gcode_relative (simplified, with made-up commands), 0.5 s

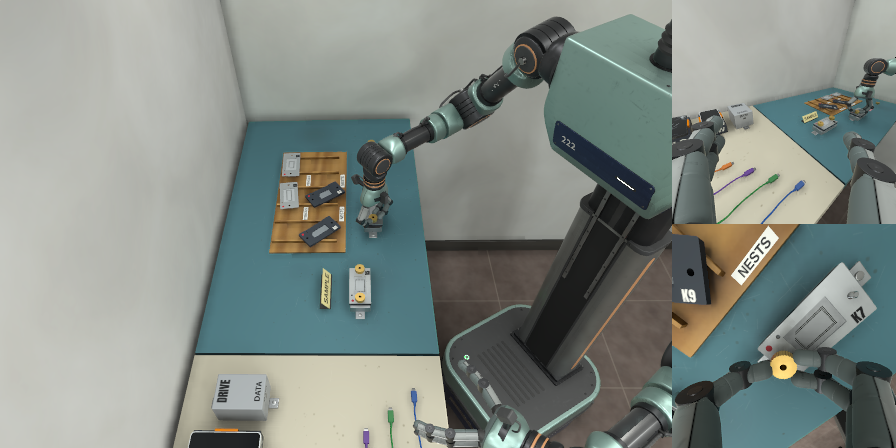R 371 -411 38, -1 0 -100, -95 -30 1, 17, tips 0 -19 130, 12 17 131, -12 14 130. L 574 162 225, 37 -91 -19, -93 -38 0, 126, tips 0 75 145, 12 -74 147, -12 -74 147. Base. Camera 878 389 1095, -29 -60 -75, -88 47 -4

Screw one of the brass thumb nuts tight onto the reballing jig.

T1 G91 G1 X0.1 Y-0.6 Z-0.4 A0.2 B-0.5 C-1.0 S2.1
T1 M100 (thumb) 0.0 -13.4 9.6
T1 M100 (index) 0.0 12.9 7.7
T1 M100 (middle) 0.0 10.1 6.8
